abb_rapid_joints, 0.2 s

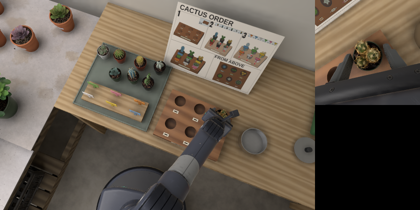R joints 28 29 90 -2 25 2, 553 -265 59, 51 -29 -81, -48 -87 0, 66. Torso joints 393. Base. Camera 279 -49 1048, 26 6 -96, 21 -98 0
MoveAbsJ [28.0,29.0,90.2,-1.8,25.0,2.3], vmax, fine, tool0;
g_MoveTo 66.4;
Set_torso [392.5];
Set_base [0.0,0.0,0.0];

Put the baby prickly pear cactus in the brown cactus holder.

MoveAbsJ [27.9,28.0,91.0,-1.9,25.2,2.5], vmax, fine, tool0;
Set_base [-0.1,0.1,0.0];
